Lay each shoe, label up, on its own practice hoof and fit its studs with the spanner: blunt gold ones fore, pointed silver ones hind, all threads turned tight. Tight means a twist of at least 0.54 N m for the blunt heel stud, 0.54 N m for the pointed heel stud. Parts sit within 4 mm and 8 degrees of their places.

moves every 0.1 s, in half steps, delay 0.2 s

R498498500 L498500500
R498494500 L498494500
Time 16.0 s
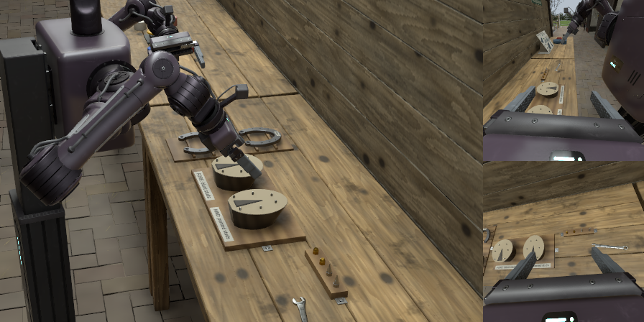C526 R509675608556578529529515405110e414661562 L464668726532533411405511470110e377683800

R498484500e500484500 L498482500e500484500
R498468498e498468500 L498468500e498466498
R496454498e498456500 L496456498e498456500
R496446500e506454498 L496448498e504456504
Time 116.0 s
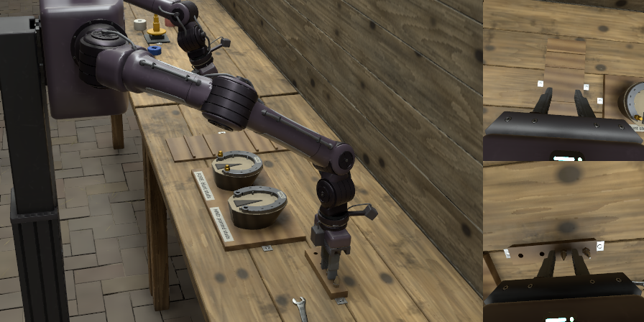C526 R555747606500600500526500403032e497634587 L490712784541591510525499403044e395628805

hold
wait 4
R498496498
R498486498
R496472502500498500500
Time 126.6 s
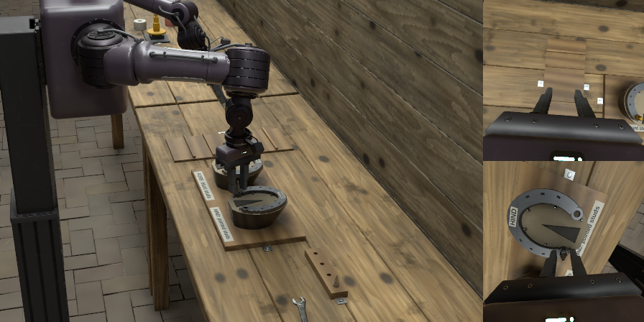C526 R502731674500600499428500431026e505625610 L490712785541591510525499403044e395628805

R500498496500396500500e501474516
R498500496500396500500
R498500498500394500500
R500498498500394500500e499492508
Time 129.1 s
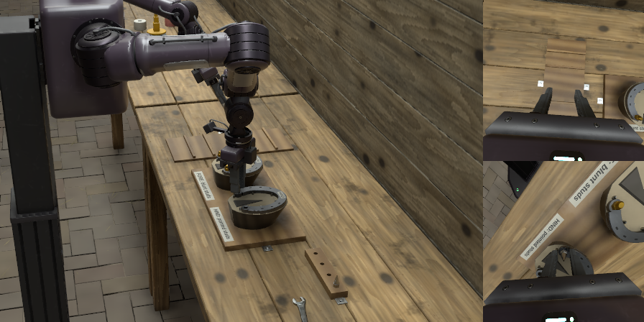C526 R502731674500600499544501590016e505615615 L490712785541591510525499403044e395627805

R498498498500524500500
R498498498500566500500
R498500498502596500500
R498500498502604500500
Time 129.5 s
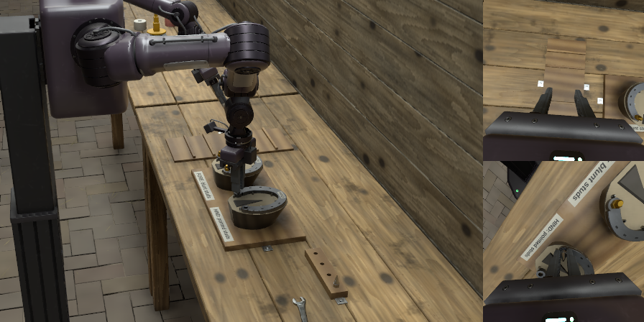C526 R502731674500600499551501586012e505616615 L490713785541591510525499403044e395627805

R498498498500604498500
R498500498500606498500
R498500498500606500500
R498500498502606500500
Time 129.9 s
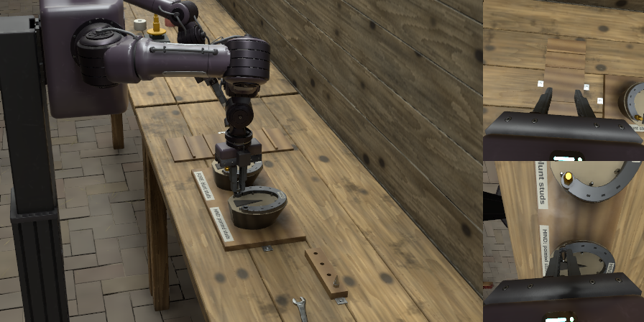C526 R502731674500600499593501537012e505622611 L490712785541591510525499403044e395627805

R498500498502606498500
R498500496500604498500
R498500496500606500500e498520498
R498500498500606500500
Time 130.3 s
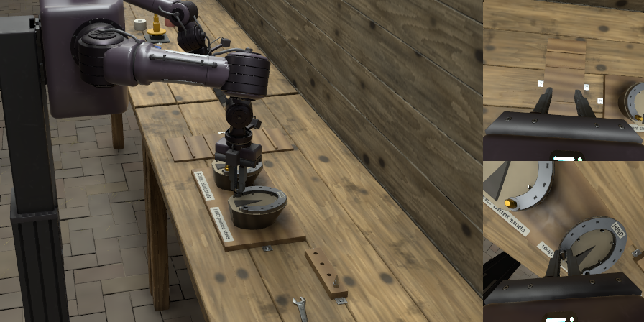C526 R502731674500600500586500450012e504629608 L490712785541591510525499403044e395627805

R498500498500604498500
R498500498500604498500
R498500498500606500500e498512502
R498500498500606500500e502494504
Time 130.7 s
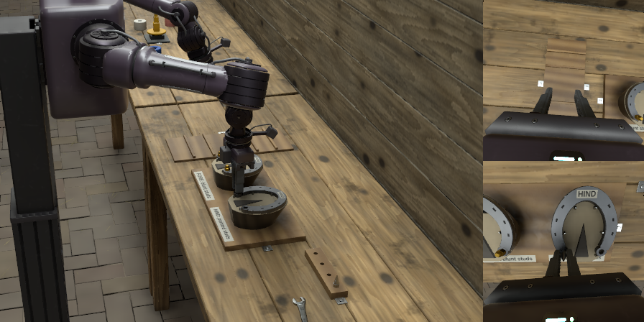C526 R502731674500600499524499403012e504633606 L490713785541591510525499403044e395628805

R498500498500606498500
R498500498500606500500e500500502
R498500498502606500500e500496502
R498500496500604498500e500502504
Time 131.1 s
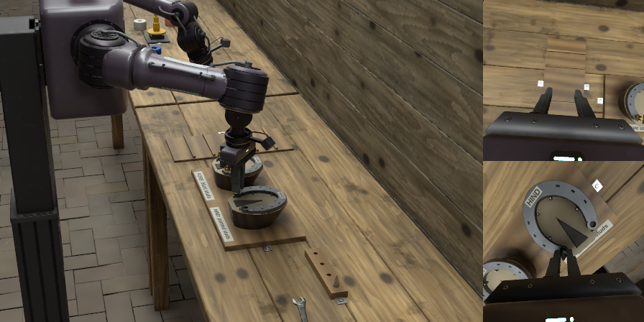C526 R502731674500600499446499416012e503635606 L490713785541591510525499403044e395628805

R498500496500606500500e500502502
R498500496500606500500
R498500498500606500500e500500506
R498500498500604500500e502494504
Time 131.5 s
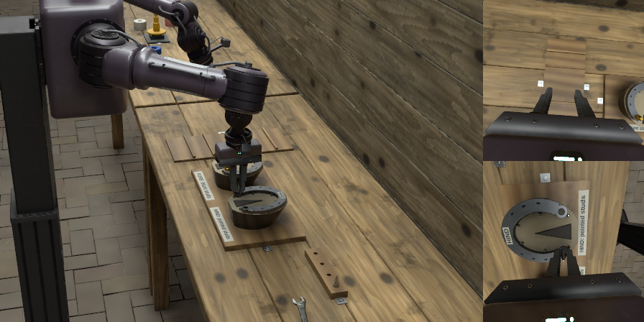C526 R502731674500600499402500480012e503634606 L490713785541591510525499403044e395628805

R498500498500604498500
R498500498500606498500e502496502
R498500498500582500500
R498498498500540500500
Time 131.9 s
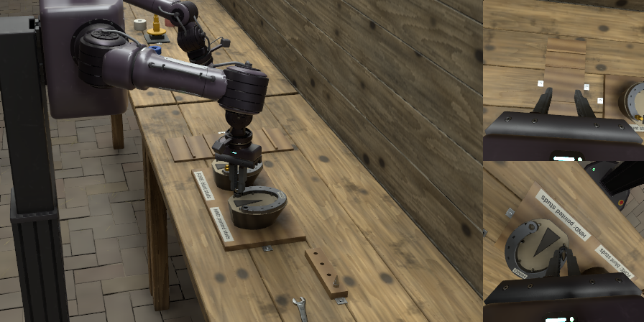C526 R502731674500600499418500557012e503635606 L490713785541591510525499403044e395628805

hold
hold
R498498496502500500514
hold
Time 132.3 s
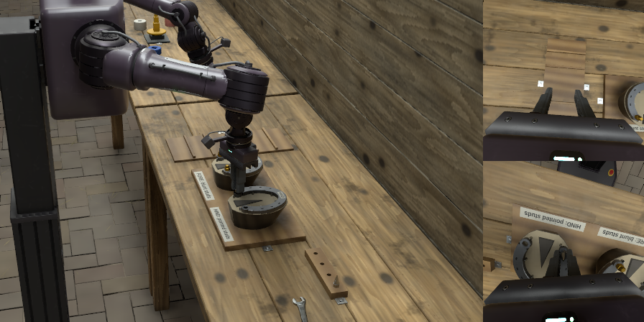C526 R502731674500600499445501583012e504635606 L490712785541591510525499403044e395628805

hold
hold
hold
hold
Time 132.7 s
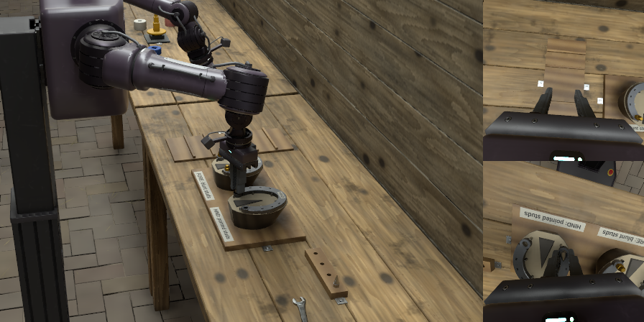C526 R502731674500600500445500583017e503635605 L490712785541591510525499403044e395628805

R500500498500492500500
R498500498500454500500
R498500498500416500500e505476512
R498498498500398500500
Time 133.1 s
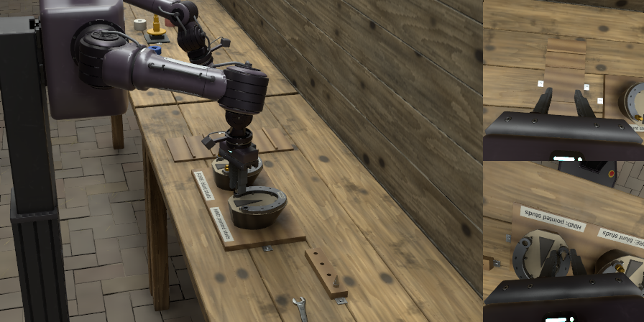C526 R502731674500600500439500579026e503635605 L490712785541591510525499403044e395628805

R498498498500394500500
R498500498500394500500
R500498498500394500500e503478516
R500498498500396500500
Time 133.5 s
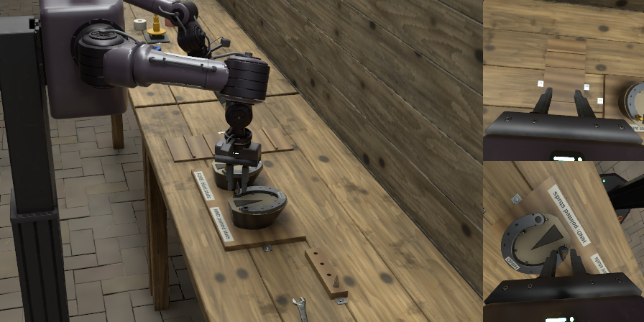C526 R502731674500600499401500514026e504630607 L490713785541591510525499403044e395628805

R498498498500396500500e503472514
R498500496500394500500
R498498496500394500500
R498498498500396502500e501472516
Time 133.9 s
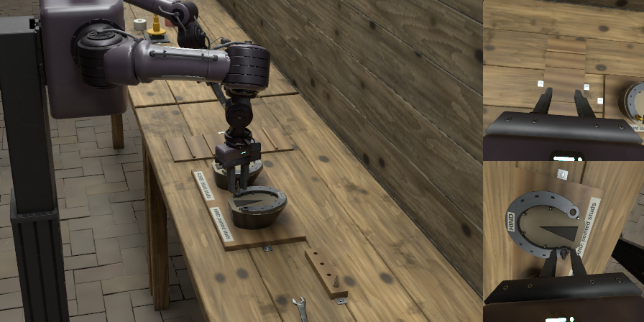C526 R502731674500600499421500439026e505625610 L490713785541591510525499403044e395628805

R498498498500396502500
R500500498500394500500
R500500498500394500500e500492506
R498498498500396500500
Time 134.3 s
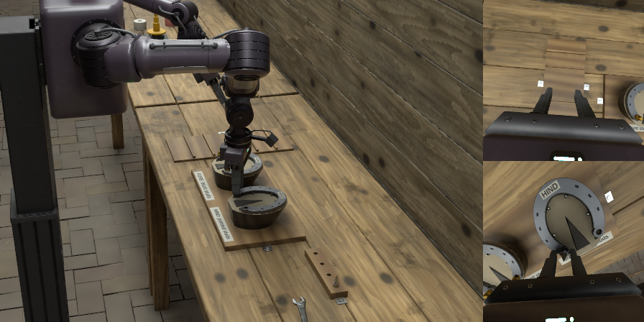C526 R502731674500600499489499401026e505619613 L490712785541591510525499403044e395628805

R498498496500396500500e500502500
R498498496500394502500
R498500496500394502500e500504500
R500498498502394500500e500504500
